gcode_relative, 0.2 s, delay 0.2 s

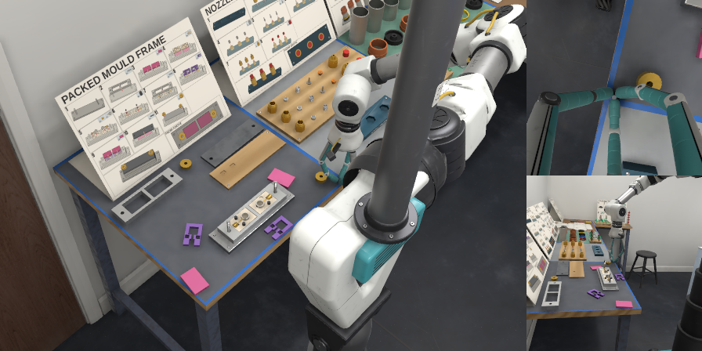R 329 -425 815, 0 0 -100, 96 -29 0, 5, tips 0 -8 200, 7 4 200, -8 5 200. Base. Camera -283 518 2182, 43 -46 -78, -72 -69 1

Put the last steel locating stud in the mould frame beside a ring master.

G91 G1 X0.0 Y0.0 Z3.9 A0.0 B0.0 C0.0 S0.0
